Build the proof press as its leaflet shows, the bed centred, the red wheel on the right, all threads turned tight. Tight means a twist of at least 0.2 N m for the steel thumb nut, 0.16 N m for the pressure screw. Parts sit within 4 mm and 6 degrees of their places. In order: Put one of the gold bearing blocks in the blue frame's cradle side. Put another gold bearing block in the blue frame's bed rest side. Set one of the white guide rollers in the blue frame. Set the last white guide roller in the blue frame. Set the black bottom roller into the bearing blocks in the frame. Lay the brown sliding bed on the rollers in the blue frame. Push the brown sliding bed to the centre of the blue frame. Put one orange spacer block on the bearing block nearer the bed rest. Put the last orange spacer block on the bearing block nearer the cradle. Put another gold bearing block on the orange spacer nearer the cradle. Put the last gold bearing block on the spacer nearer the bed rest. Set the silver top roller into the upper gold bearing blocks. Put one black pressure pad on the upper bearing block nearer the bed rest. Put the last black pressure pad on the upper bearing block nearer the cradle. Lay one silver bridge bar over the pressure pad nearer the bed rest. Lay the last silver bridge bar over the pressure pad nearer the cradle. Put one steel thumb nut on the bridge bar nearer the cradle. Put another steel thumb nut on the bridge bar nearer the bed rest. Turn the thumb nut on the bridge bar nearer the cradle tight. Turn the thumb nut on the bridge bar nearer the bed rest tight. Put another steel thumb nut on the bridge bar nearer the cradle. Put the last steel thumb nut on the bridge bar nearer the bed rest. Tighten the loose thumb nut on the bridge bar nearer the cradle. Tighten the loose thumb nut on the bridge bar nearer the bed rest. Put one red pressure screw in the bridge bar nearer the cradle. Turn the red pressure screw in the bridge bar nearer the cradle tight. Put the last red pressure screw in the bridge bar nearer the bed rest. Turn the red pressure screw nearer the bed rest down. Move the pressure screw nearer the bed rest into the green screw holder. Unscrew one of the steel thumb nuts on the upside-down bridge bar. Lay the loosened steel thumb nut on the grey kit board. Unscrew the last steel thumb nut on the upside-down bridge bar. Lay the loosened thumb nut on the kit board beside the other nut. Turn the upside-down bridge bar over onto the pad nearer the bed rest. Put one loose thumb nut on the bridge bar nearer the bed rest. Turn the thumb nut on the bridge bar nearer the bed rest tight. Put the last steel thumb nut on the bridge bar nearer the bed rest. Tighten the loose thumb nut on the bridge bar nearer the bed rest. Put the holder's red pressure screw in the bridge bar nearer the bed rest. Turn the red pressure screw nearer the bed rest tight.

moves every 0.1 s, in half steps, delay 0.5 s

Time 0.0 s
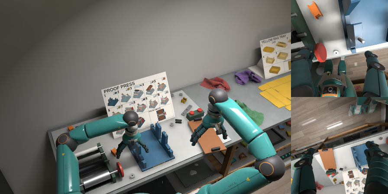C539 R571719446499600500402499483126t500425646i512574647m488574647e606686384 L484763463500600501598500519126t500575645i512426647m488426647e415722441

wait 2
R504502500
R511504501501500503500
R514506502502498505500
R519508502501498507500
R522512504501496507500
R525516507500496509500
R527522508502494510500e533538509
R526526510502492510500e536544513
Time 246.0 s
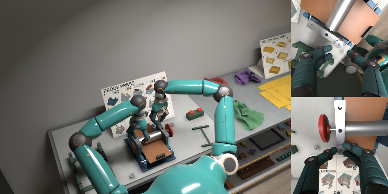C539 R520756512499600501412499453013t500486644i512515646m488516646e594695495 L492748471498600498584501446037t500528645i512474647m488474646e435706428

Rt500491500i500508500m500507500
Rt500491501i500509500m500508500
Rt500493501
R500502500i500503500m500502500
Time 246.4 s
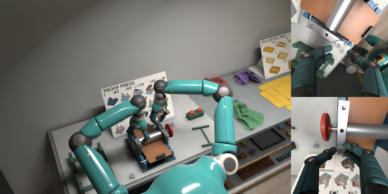C539 R520756513499600500416499445017t500484645i512517647m488518647e593696495 L492748471498600498584501446037t500528645i512474647m488474646e435706428

Rt500498500
Ri500499500
hold
hold
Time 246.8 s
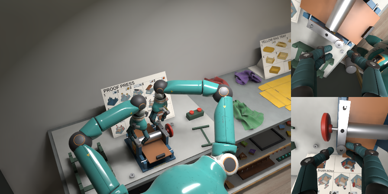C539 R520756513500600500416500445032t500476645i512525646m488525647e593696496 L492748471498600498584501446037t500528645i512474647m488474646e435706428

R500478500e502502501
R500458500e502502501
R502454501e499502502
R502462501e498504504
R500478500
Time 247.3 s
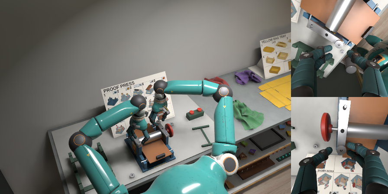C539 R520756513500600500416500445036t500473645i512526646m488527647e593696496 L492748471498600498584501446037t500528645i512474647m488474646e435706428

hold
hold
hold
hold
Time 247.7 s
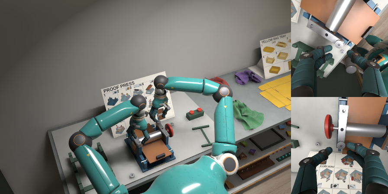C539 R520748513499600500416500445036t500473645i512526646m488526647e593696496 L492747471498600498584501446037t500528645i512474647m488474646e435706428

R502498501
R506496505502498501500
R511492510504498500500
R516490512504498500500
R519488516504498500500e516490490
R525484518507498499500e518486486
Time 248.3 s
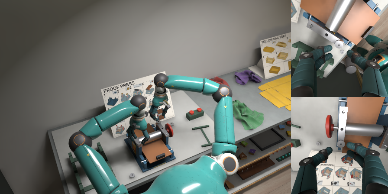C539 R520747513500600500416500445036t500473645i512526646m488526647e593696496 L492748471498600498584501446037t500528645i512474647m488474646e435706428

R528480520507496499500e522488486
R534478523507494499500e524488487
R538476527509496500500e529488485
R543476527509496500500e532490484
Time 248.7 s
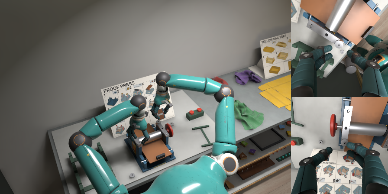C539 R523745515499600503417501444036t500473645i512526646m488526647e595696496 L492748471498600498584501446037t500528645i512474647m488474646e435706428

R547476527509494500500e535492483
R553474527507494499500e537492482
R556474526507492499500e538494480
R558476527507492499500e541498479
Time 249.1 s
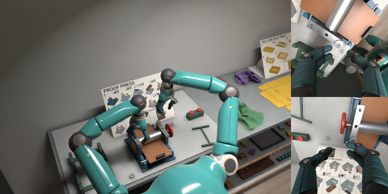C539 R530740520500600508419505441036t500473645i512526646m488526647e599693493 L492747471498600498584501446037t500528645i512474647m488474646e435706428

R562480527507492499500e544502481
R566482524507490499500e546504482 L500498500
R567486523504488500500e545510484
R566490520502488501500e544514486
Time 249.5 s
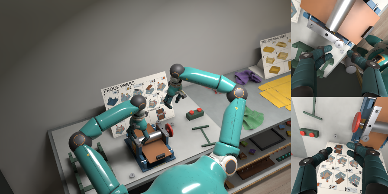C539 R541735526499599514422508438036t500473645i512526646m488526647e608691489 L492747471498600498584501446037t500528645i512474647m488474646e435706428

R564496519502488501500e544518487
R562502518502484501500e543522489
R559508517499482502500e541526493
R551514513496480503500e537528496
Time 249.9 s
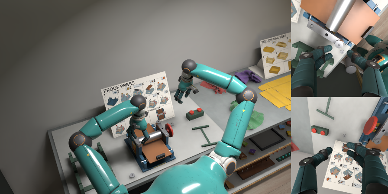C539 R555730532498598519427512433036t500473645i512526646m488526647e617692485 L492747471498600498584501446037t500528645i512474647m488474646e435706428

R545522512496478503500e533532500
R537526511497476501500e529536505
R528530511496472503500e525538507
R520534509496470503500e519538511
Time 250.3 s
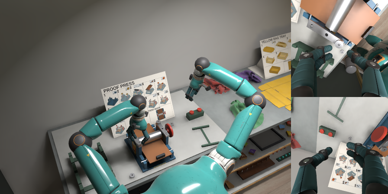C539 R569730536494598520435511425036t500473645i512526646m488526647e628696482 L492748471498600498584501446037t500528645i512474647m488474646e435706428

R512536508496468503500e513536515
R502536505495466502500e507534519
R494536504496464503500e502536523
R485536504497462501500e497536525
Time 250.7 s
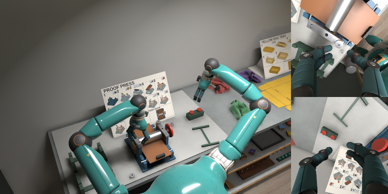C539 R578735539488598516449507414036t500473645i512526646m488526647e635704482 L492747471498600498584501446037t500528645i512474647m488474646e435706428

R475532501497458501500e489534528
R471532500497458501500e486528529
R465526499500458500500e483520527
R461524497501458498500e477516529
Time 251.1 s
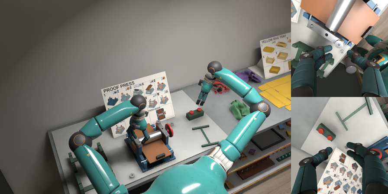C539 R580743540483598508472503404036t500473645i512526646m488526647e639712485 L492747471498600498584501446037t500528645i512474647m488474646e435706428

R461520495501458498500e476514528
R459516494502458496500e475510526
R459512494504460497500e470502526
R460508492504460497500e472500522
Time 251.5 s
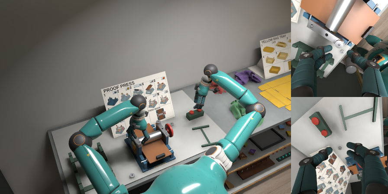C539 R574750540480598501504501400036t500473645i512526646m488526647e637719491 L492747471498600498584501446037t500528645i512474647m488474646e435706428

R462504491504462495500e470496521
R462502491505464494500e472492518
R465500490505466494500e473488514
R469498490505468494500e471488515
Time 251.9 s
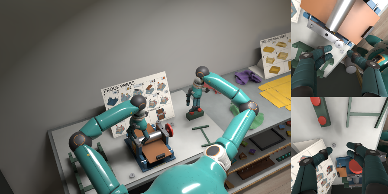C539 R565754539483598496536502407036t500473645i512526646m488526647e632722498 L492748471498600498584501446037t500528645i512474647m488474646e435706428

R473498492505470494500e474488512
R475496493504472495500e476484509
R478494494504474495500e479488508
R481494493505478494500e480486506
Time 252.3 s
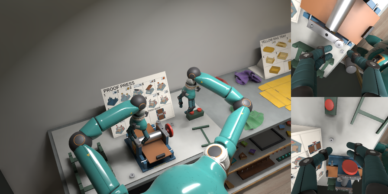C539 R556755537488599495561503421036t500473645i512526646m488526647e625721503 L492747471498600498584501446037t500528645i512474647m488474646e435706428

R485494495505480494500e482486505
R486494496504484495500e485488504
R489496495502486496500e488488501
R493496497502488496500e491490500
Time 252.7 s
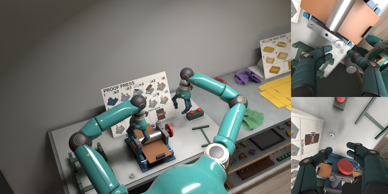C539 R551754535493600496578503437036t500473645i512526646m488526647e619718505 L492748471498600498584501446037t500528645i512474647m488474646e435706428

R495496497502492496500e493494501
R496498498501496498500
R498500499501498498500
hold
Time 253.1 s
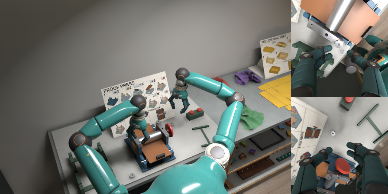C539 R547753534498600499586501449036t500473645i512526646m488526647e615716506 L492747471498600498584501446037t500528645i512474647m488474646e435706428

hold
R497518505500470500500 L495516487502470501500
R493536510500440500500 L493534472502438501500
R492544512500428500500 L491542467502428501500
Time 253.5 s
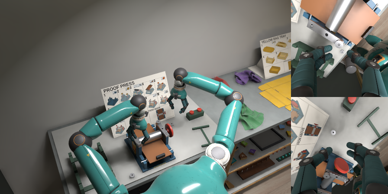C539 R546752533500600500589500454036t500473645i512526646m488526647e613714507 L492747471498600498584501446037t500528645i512474647m488474646e435706428

R492542512500428500500 L491540467502426501500e478492472
R493542510500428500500e498510504 L491540467503424499500
R493542510500428500500e498508504 L491540467503424499500
R492542512500428500500 L491540467502426501500
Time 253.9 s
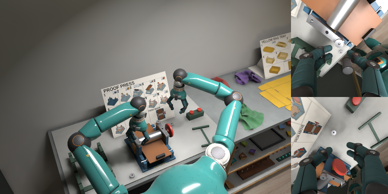C539 R546756534500600500597500475036t500473645i512526646m488526647e613716507 L491751468498600498594502467037t500528645i512474647m488474646e433706426

R491544514499428502500 L493540468502426501500
R492544512499428502500 L493542468502424501500
R495544511502432501500 L491540467503424499500
R497544507502448501500 L491540467501426498500e487494476
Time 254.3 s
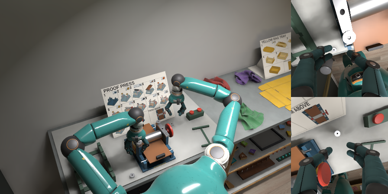C539 R544765537500600500597500523036t500473645i512526646m488526647e612718508 L489759462499600499599501516037t500528645i512474647m488474646e429705421

R496542505500468500500 L491542467501428498500e490496480
R498526504500486500500 L494544475500446500500
R500508500500496500500 L496542485500466500500
L499526493500484500500
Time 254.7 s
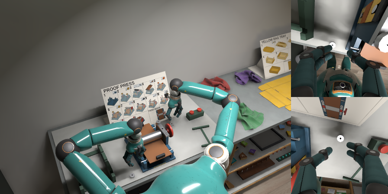C539 R543775539500600499571501570036t500473645i512526646m488526647e612721510 L488769454499600500574501567037t500528645i512474647m488474646e425705417

L501508498
hold
hold
R497520505 L491520505498498499500
